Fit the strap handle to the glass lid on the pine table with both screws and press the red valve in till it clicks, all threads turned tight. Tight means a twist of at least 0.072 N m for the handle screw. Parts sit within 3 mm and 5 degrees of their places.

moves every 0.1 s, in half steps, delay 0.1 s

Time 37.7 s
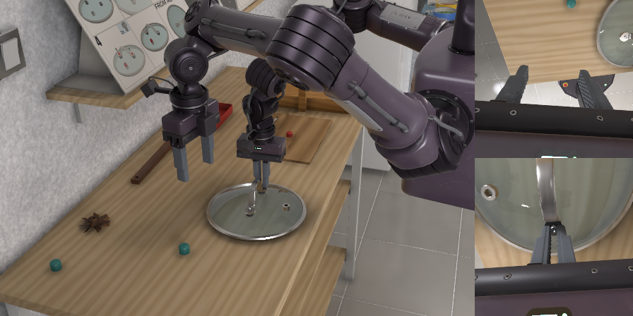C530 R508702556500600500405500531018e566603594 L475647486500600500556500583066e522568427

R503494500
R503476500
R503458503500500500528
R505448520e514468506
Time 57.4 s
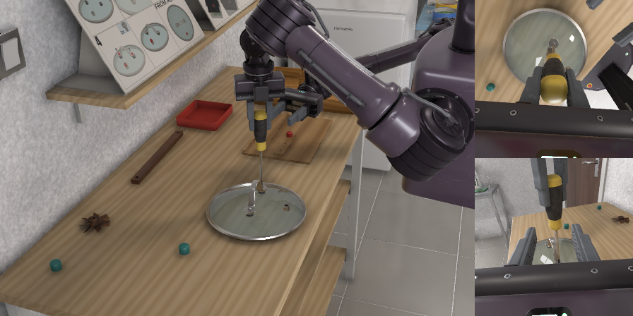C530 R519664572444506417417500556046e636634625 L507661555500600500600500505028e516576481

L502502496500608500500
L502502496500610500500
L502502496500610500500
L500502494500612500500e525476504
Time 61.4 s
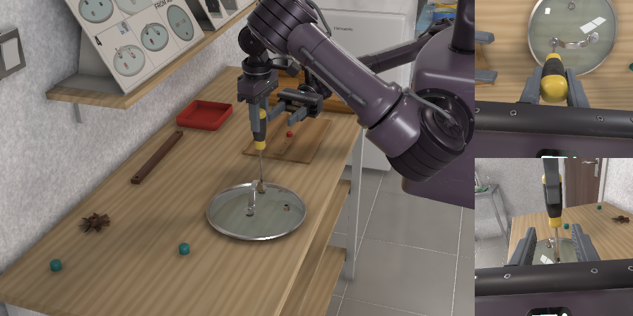C530 R519664573444506417417500556046e636634625 L507660555500600500469500405028e516575480

L503500497500392500500e504500507
L501498499500390500500e501504504
L501498499500390500500e501502507
L501498499500390500500e500504506
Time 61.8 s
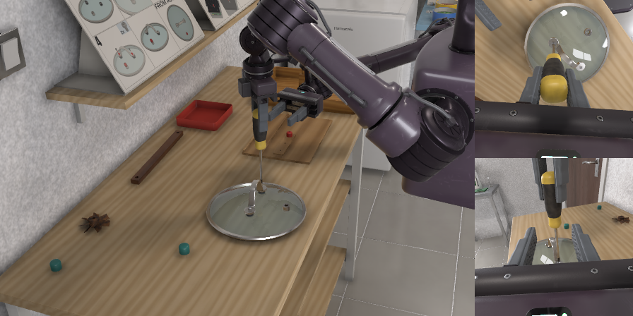C530 R519665572444506417417500556046e636634625 L507660555500600500540500408028e517575481

L503498497500392500500e500504506
L502498496500392500500e504500507
L500498497500390500500e501502507
L500500497500390500500e500504508
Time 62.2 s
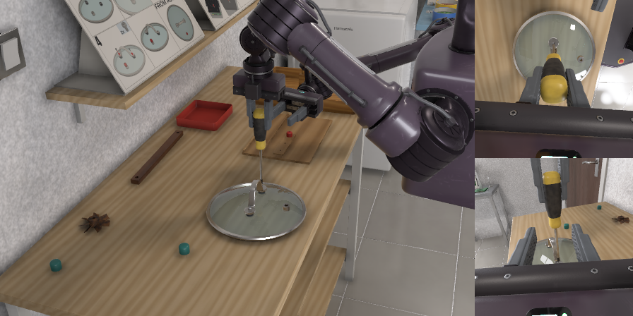C530 R519665572444506417417500556046e636634625 L507660555500600500595500468028e517575481

L500502497500398500500
L500506497500432500500
L500512497500478500500
L503508497500538500500
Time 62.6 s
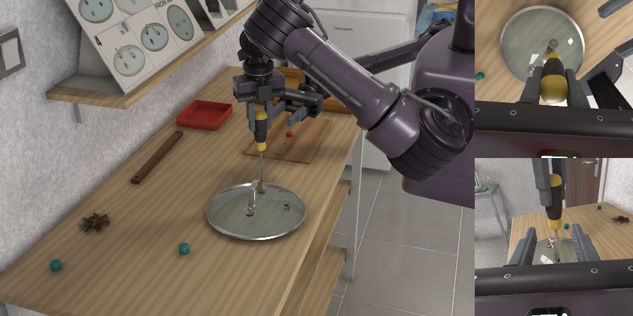C530 R519665572444506417417500556046e636634625 L507661555500600500596500529028e515577481

L502502496500586500500
L502502496500606500500
L502502496500610500500
L503502494500612500500e524476505
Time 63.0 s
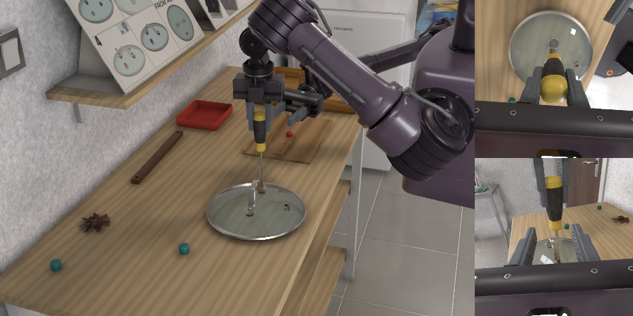C530 R519665572444506417417500556046e636634625 L507662555500600500590500457028e518574481

L503502494500610500500
L502502496500610500500
L502502496500612500500e528478510
L500502494500610500500
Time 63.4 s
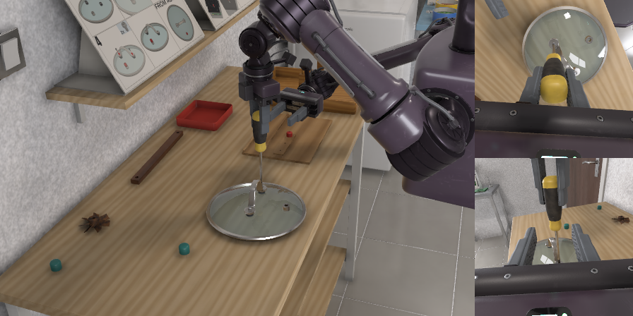C530 R519665572444506417417500556046e636634625 L507662555500600500528500404028e523568481

L500502494500610500500
L500502494500610500500
L502502496500610500500e515492508
L502502496500610500500e504502507
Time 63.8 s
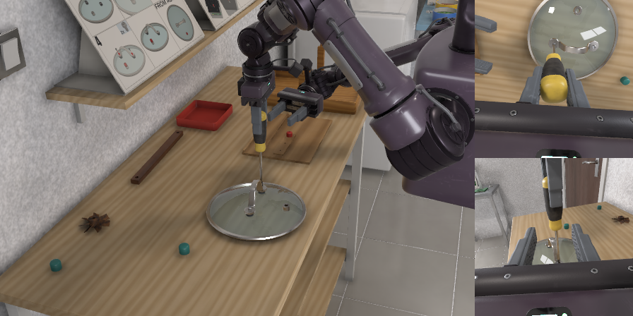C530 R519665572444506417417500556046e636634625 L507662555500600500447500415028e528565482

L500502497500608500500e498504507
L499502496500608500500e497506506
L499502496500610500500e500504506
L500502497500610500500e498506507
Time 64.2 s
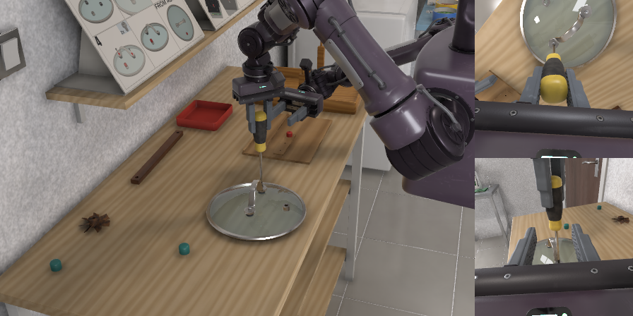C530 R519665572444506417417500556046e636634625 L507662555500600500402500482028e528565482

L500502497500610500500e500504508
L500502497500608500500e500504506
L500502497500608500500e497504506
L500502497500608500500e500504506
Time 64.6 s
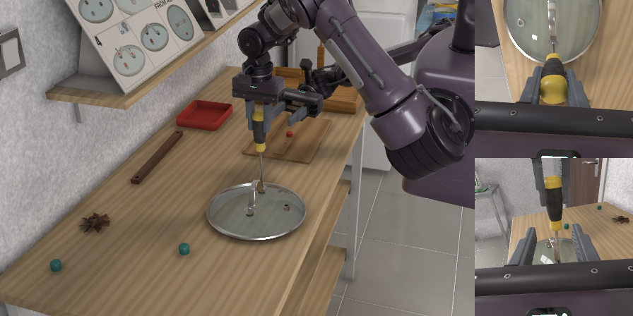C530 R519665572444506417417500556046e636634625 L507662555500600500415500553028e528565482

L500502497500602500500e501504507
L500502497500564500500
hold
L500502497500502500500
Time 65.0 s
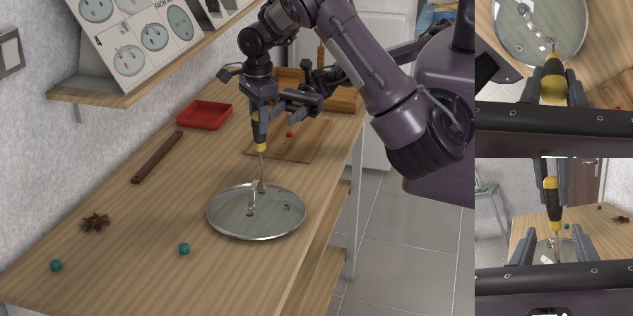C530 R519664572444506417417500556046e636634625 L507662555500600500459500591028e528565483

hold
L502500496500496500500
L502496496500482500500
L502490496500462500500
L500488497500432500500
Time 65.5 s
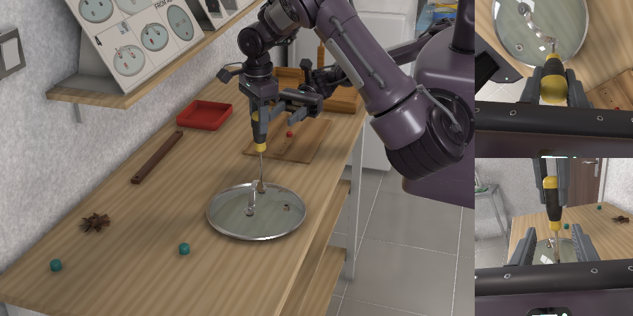C530 R519665573444506417417500556046e636634625 L507661555500600500451500587028e528565482

L502492496500406500500
L502496496500392500500
L500498497500390500500
L502500496500392500500
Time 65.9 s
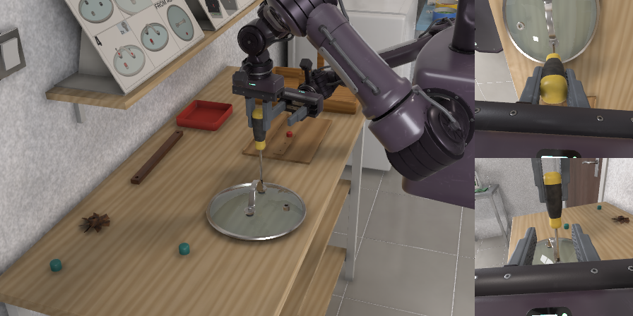C530 R519664572444506417417500556046e636634625 L507660555500600500409500543028e523568481

L502498496500392500500
L502498496500390500500
L502498496499392501500
L503500497499392501500e494512508
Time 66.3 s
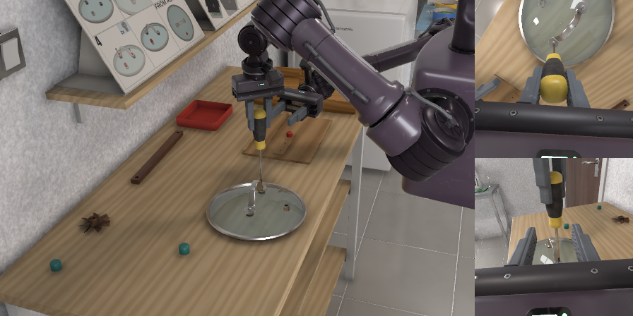C530 R519665572444506417417500556046e636634625 L507660555500600500408500461028e517574480

L503500497500392500500e503500506
L503498497500392500500e503500506
L503498497500390500500e501502504
L503498497500390500500e500504506
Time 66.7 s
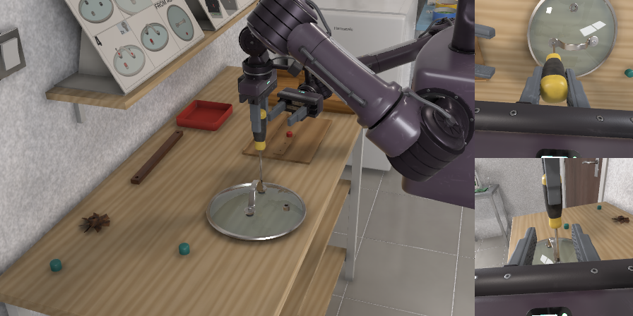C530 R519664572444506417417500556046e636634625 L507660555500600500477500403028e516575480

L503498497500390500500e501502507
L501498499500392500500e504500507
L501498499500392500500e501504507
L501498499500390500500e501502507
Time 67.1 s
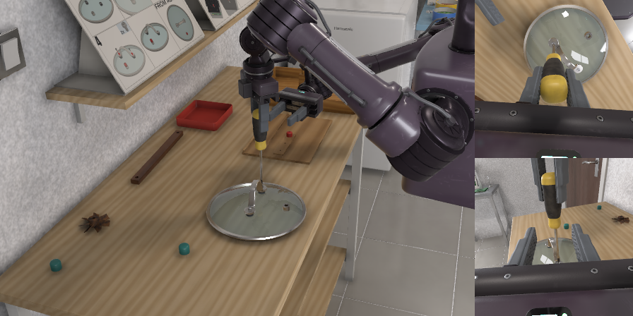C530 R519665572444506417417500556046e636634625 L507660555500600500557500418028e516575481

L500498497500390500500e500504508
L500498497500390500500e501504507
L500500497500390500500e504500507
L500500497500392500500
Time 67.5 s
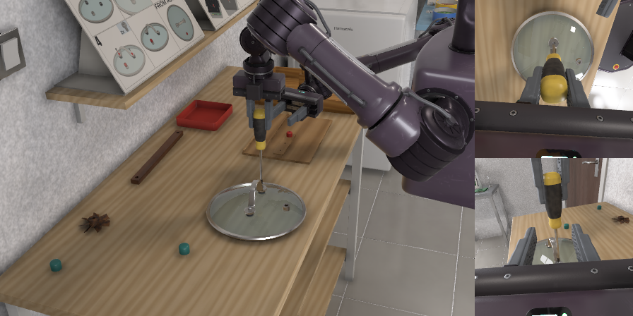C530 R519665572444506417417500556046e636634625 L507660555500600500597500477028e516576481

L500500497500398500500
L500506497499432499500
L502510496500478500500
L503508497501538499500
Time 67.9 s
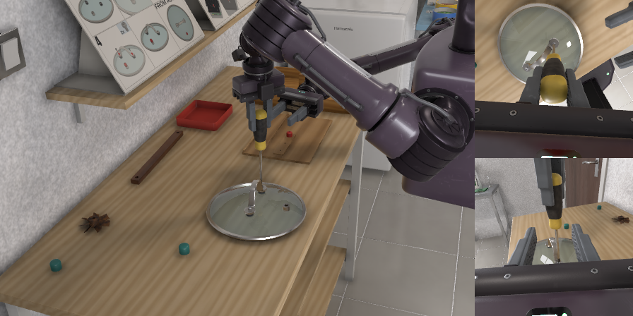C530 R519665572444506417417500556046e636634625 L507661555500600500589500546028e514579481

L502502496501586499500
L504502496500606500500e520478504
L504502496500610500500
L502502496500610500500
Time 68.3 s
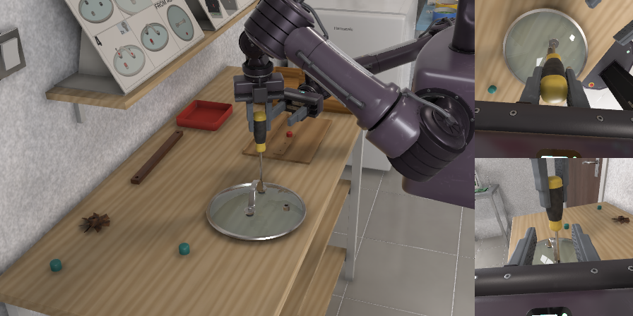C530 R519665572444506417417500556046e636634625 L507662555500600500600500496028e516576481

L502502496500612500500e524478505
L502502496500612500500
L502502496500610500500
L500502494500610500500e527476508
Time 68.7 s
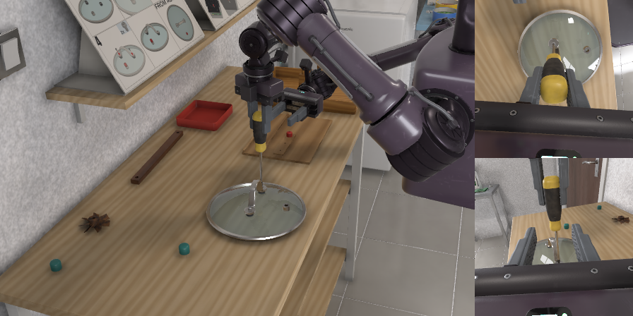C530 R519665572444506417417500556046e636634625 L507662555500600500555500417028e522570481

L500502494500610500500
L500502494500610500500
L502502496500610500500
L502502496500610500500e510498508
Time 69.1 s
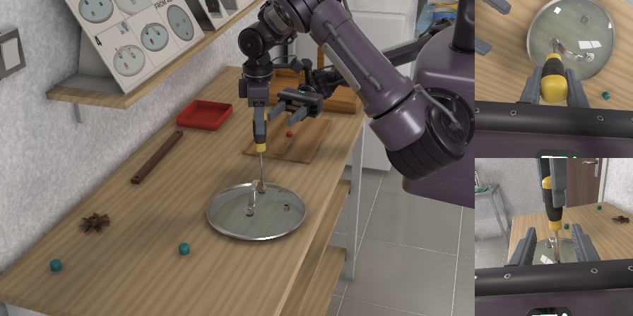C530 R519665572444506417417500556046e636634625 L507662555500600500475500403028e528565482

L502502496500610500500e497506506
L499502496500610500500e497506506
L499502496500608500500e497506506
L499502496500608500500e498504504
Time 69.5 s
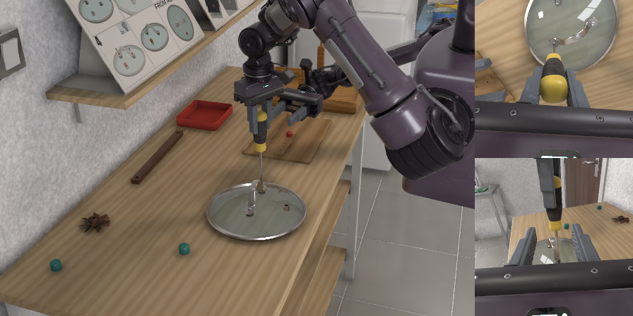C530 R519665572444506417417500556046e636634625 L507662555500600500411500454028e528565482

L499502496500610500500e500504506
L500502497500610500500e501504507
L500502497500610500500e501504507
L500502497500610500500e498504507
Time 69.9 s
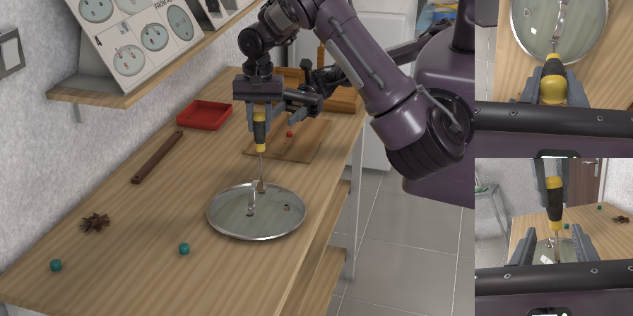C530 R519665572444506417417500556046e636634625 L507662555500600500403500525028e528565482

L500502497500602500500e500504508
L500502497500562500500
L500502497500522500500
hold
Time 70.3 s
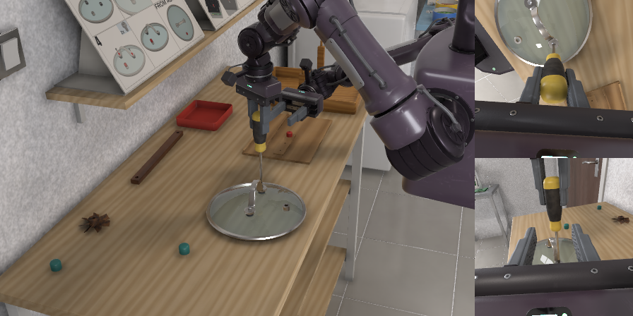C530 R519664572444506417417500556046e636634625 L507662555500600500441500581028e529565482

hold
L500496497500482500500
L500490497500460500500
L500488497500430500500
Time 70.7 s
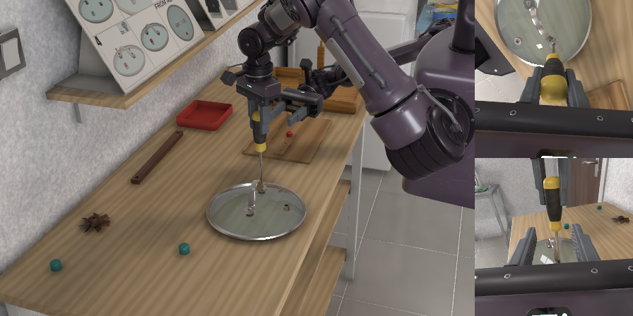C530 R519665572444506417417500556046e636634625 L507662555500600500439500579028e528565482

L502492496500404500500
L502496496500394500500
L500498494500392500500
L502500496500390500500
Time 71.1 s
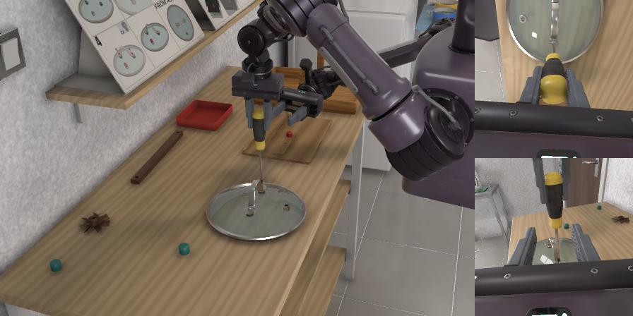C530 R519664572444506417417500556046e636634625 L507660555500600500403500525028e524568481

L502498496500390500500
L503498497500392500500
L503498497499392501500
L503500494499390501500e493512507
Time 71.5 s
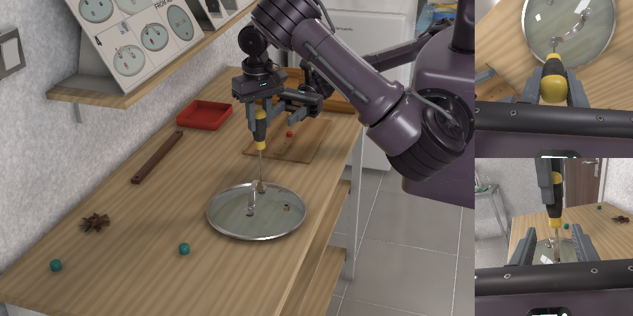C530 R519665572444506417417500556046e636634625 L507660555500600500417500445028e517574480

L503500497500392500500e501502504
L503498497500392500500e503500506
L503498497500390500500e503500506
L501498499500390500500e500504506
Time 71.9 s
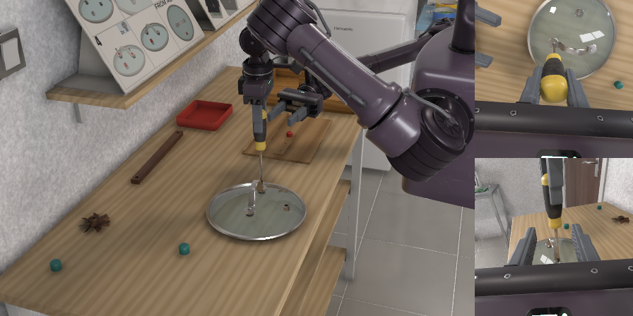C530 R519665572444506417417500556046e636634625 L507661555500600500485500401028e516575480

L501498499500392500500e501504507
L501498499500392500500e504500507
L501498499500390500500e501502507
L500498497500390500500e501502507
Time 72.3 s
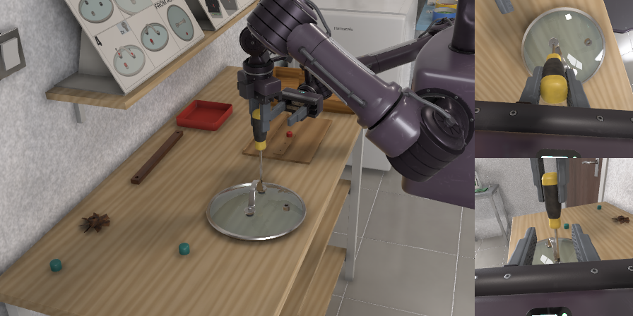C530 R519665572444506417417500556046e636634625 L507660555500600500564500423028e517575481

L500498497500390500500e500506506
L500498497500392500500e501504507
L500498497500392500500e504500507
L501500499500390500500
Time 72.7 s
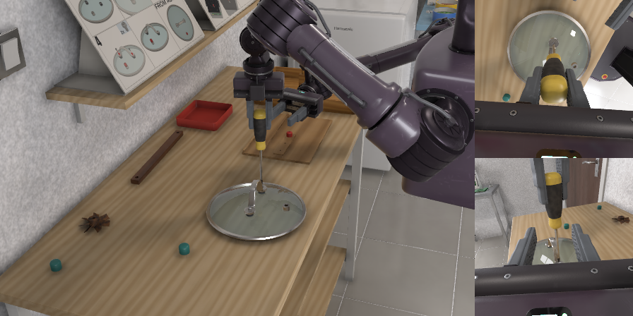C530 R519665572444506417417500556046e636634625 L507660555500600500600500496028e516576481

L503502497500398500500
L500508497500432500500
L499510496500478500500
L502506496501538499500
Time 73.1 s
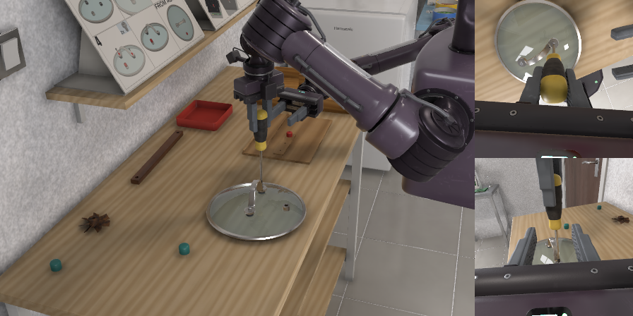C530 R519665572444506417417500556046e636634625 L507662555500600500578501563028e514580481

L502502496501586499500e514482503
L503502497500606500500
L504502496500610500500
L504502496500610500500
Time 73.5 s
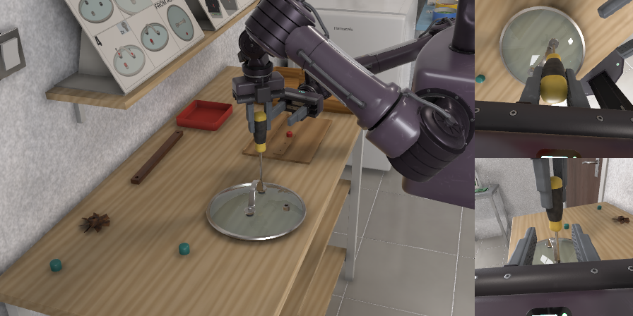C530 R519664572444506417417500556046e636634624 L507662555500600500600500505028e517575481

L502502496500610500500e524476505
L503502494500612500500
L503502494500612500500
L500502494500610500500e527478508
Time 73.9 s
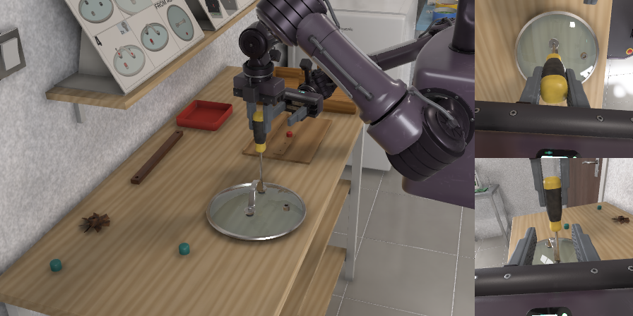C530 R519665572444506417417500556046e636634625 L507662555500600500570500428028e522570481

L500502494500608500500
L500502494500610500500
L502502496500610500500
L502502496500608500500e508500509
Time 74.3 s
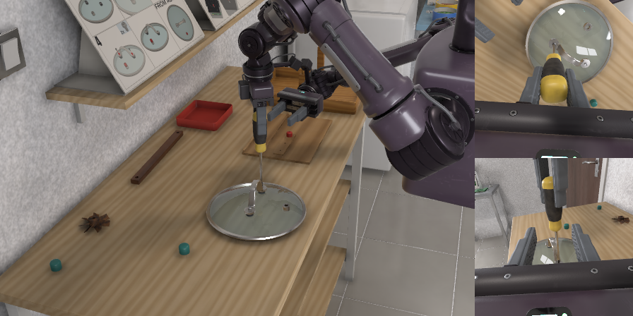C530 R519665572444506417417500556046e636634625 L507662555500600500493500400028e528565482

L502502496500610500500e498506507
L499502496500610500500e500504506
L499502496500608500500e498504507
L499502496500608500500e498504507
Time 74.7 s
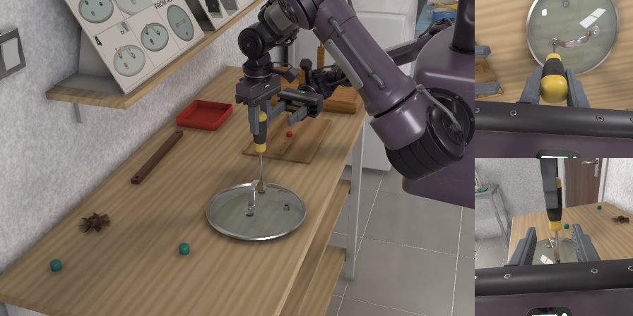C530 R519665572444506417417500556046e636634625 L507662555500600500421500438028e528565482

L499502496500610500500e498504507
L500502497500610500500e497506506
L500502497500608500500e501504507
L500502497500608500500e501504507
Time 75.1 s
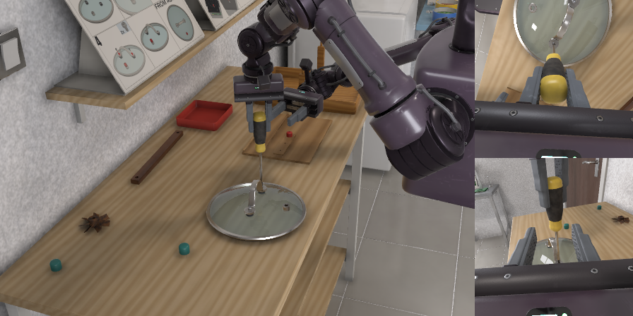C530 R519665572444506417417500556046e636634625 L507662555500600500400500507028e528565482

L500502497500602500500e500504506
L500502497500562500500
L500502497500520500500
hold
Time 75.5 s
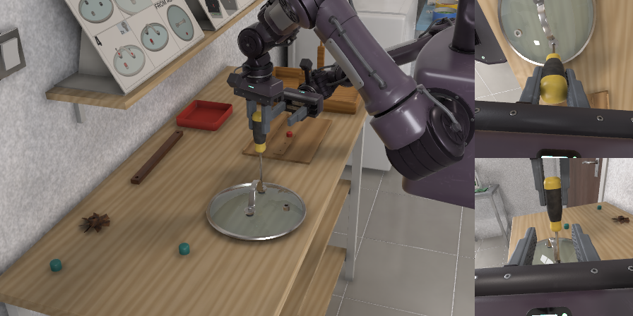C530 R519664572444506417417500556046e636634625 L507662555500600500428500569028e528565483

L500502497500500500500
hold
L502502496500496500500
L502496496500482500500
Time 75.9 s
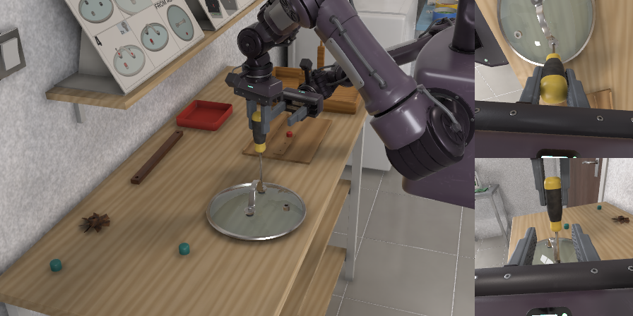C530 R519665572444506417417500556046e636634625 L507662555500600500428500569028e528565483

L502490496500462500500
L500488494500432500500
L502492496500404500500
L502496496500392500500
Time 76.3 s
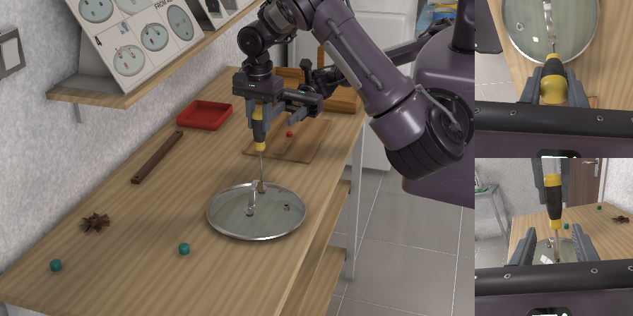C530 R519665572444506417417500556046e636634625 L507661555500600500407500536028e525567481

L500498497500392500500
L502500496500392500500
L503500497499390501500
L503498497499390501500
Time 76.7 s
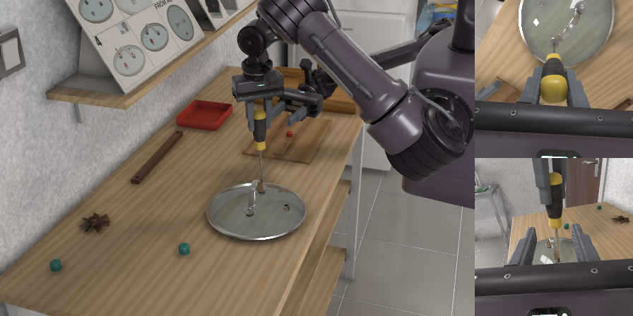C530 R519665572444506417417500556046e636634625 L507661555500600500406500465028e520571480

L503498497500392500500e484522504
L502498496500392500500e493512504
L503498497500390500500e498504507
L503498497500392500500e501502507
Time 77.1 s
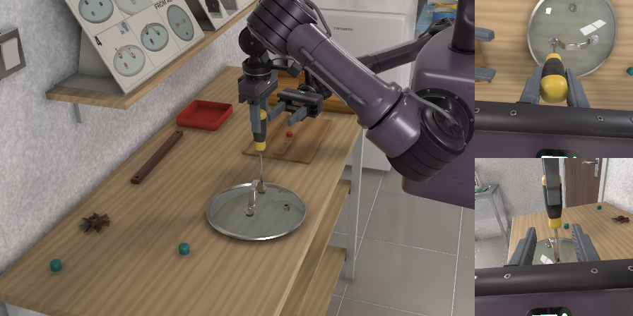C530 R519665572444506417417500556046e636634625 L507661555500600500464500407028e516575480

L503498497500392500500e502502509
L501498499500390500500e501504507
L501498499500392500500e502502509
L501500499500392500500e505498509
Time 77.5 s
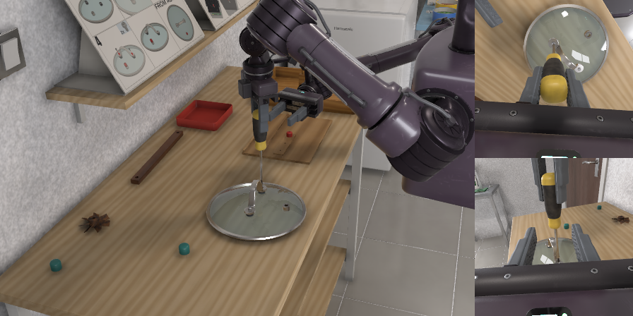C530 R519665572444506417417500556046e636634625 L507661555500600500554500416028e516576480

L501498499500390500500e501504507
L500498497500390500500e500504508
L500498497500390500500e500506508
L500498497500392500500e501504507
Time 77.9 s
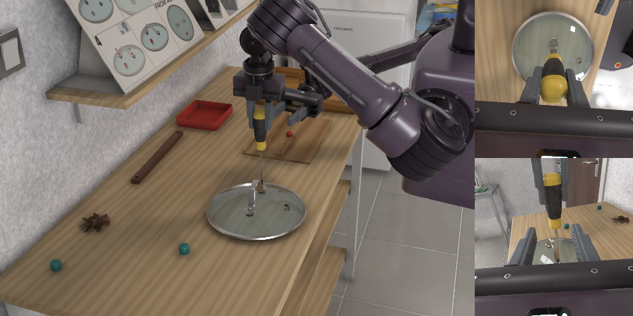C530 R519664572444506417417500556046e636634625 L507661555500600500599500484028e516576481

L500500497500392500500e504500507
L500498497500390500500e498506507
L500500497500398500500
L500506497500434500500
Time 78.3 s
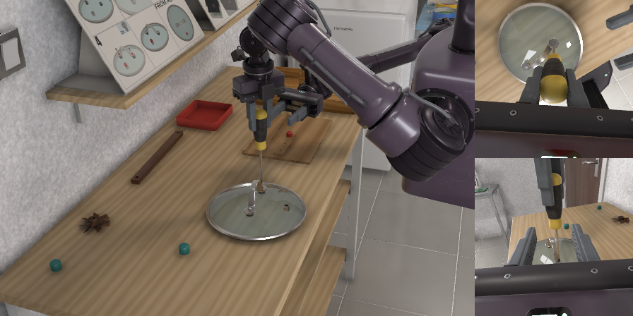C530 R519664572444506417417500556046e636634625 L507661555499600500584500554028e516576481

L502512496
L502508496500530500500
L502502496501574499500e513484505
L502502496500592500500
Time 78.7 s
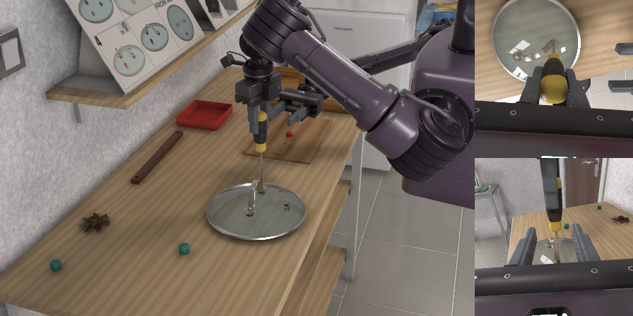C530 R519664572444506417417500556046e636634625 L507662555500600500572500569028e515578481

L504502496500596500500
L503502497500594500500
L502502496500594500500
L503502494500596500500
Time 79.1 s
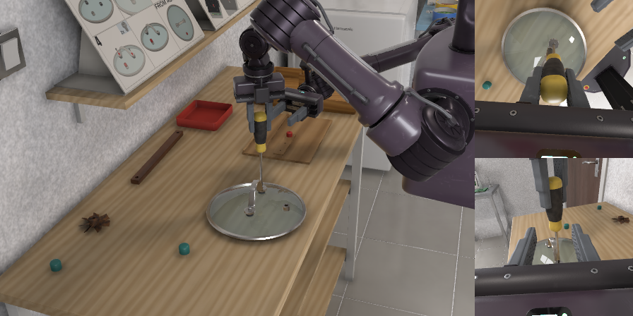C530 R519665572444506417417500556046e636634625 L507662555500600500600500497028e519573481

L503502494500594500500
L502502496500578500500
L502502496500562500500e518488508
L502502496500556500500
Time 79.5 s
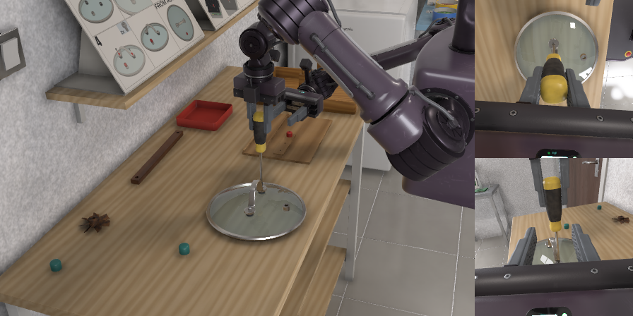C530 R519665572444506417417500556046e636634625 L507662555500600500579500439028e522569481

L502502496500556500500
L502502496500556500500
L502502496500552500500
L502502496500534500500
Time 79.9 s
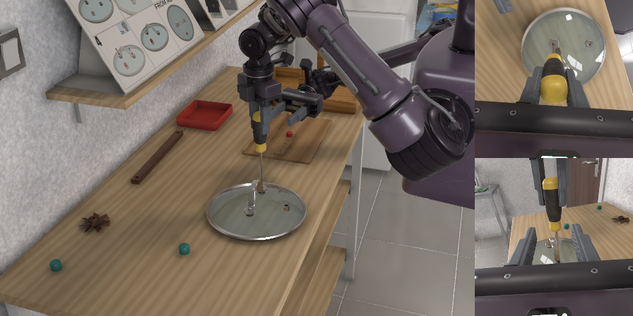C530 R519665572444506417417500556046e636634625 L507662555500600500548500412028e525567481

hold
hold
L502502496500490500500
L502500496500480500500
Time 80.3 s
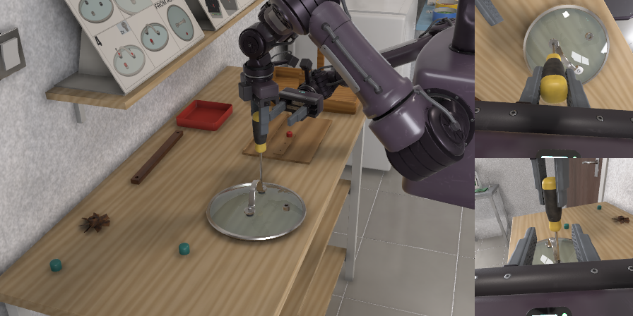C530 R519665572444506417417500556046e636634625 L507662555500600500540500408028e525567482

L502492496500484500500
L500482497500488500500
L500468497500460500500e506494503
R503498497 L502460496500426500500e500498500
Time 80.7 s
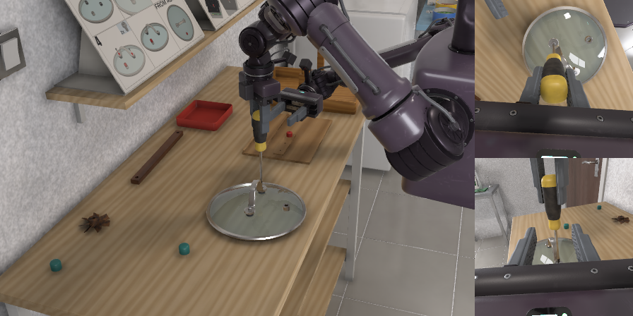C530 R519665572444506417417500556046e636634625 L507661555500600500549500413028e525567481

L499448490500412500500e497500494
L495442480499408499500e496498487
L486456458499408499500e484498468
L480478437500410500500e471504451
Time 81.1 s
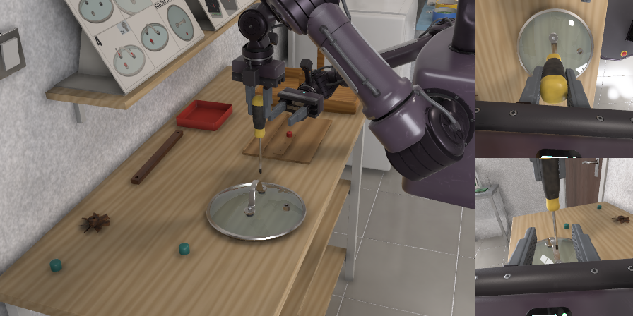C530 R519665573444506417417500556046e636634625 L507650553500600500591500459028e524566478

L477492424500410500500e467512440
L477500424500410500500e480504442
L480512437499408499500e484506453
L485522448499408499500e475520463
